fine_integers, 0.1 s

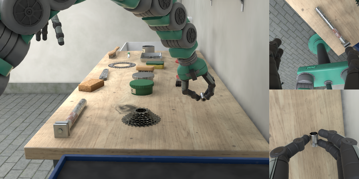R 812 -358 60, 49 -11 -86, 45 -82 36, 15, tips 0 -18 145, 12 16 147, -12 13 146. L 531 49 253, 0 0 -100, -22 -98 0, 126, tips 0 75 145, 12 -74 147, -12 -74 147. Camera -90 -794 379, 75 60 -29, 62 -78 -2
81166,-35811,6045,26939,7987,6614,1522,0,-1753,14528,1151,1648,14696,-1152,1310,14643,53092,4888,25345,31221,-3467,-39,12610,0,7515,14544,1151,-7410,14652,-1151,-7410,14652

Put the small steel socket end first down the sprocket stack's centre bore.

80443,-36145,6462,26637,5356,9154,29,0,-868,14249,1152,891,14470,-1152,736,14451,53103,4899,25348,31225,-3470,-14,12610,0,7516,14544,1151,-7410,14652,-1151,-7410,14652
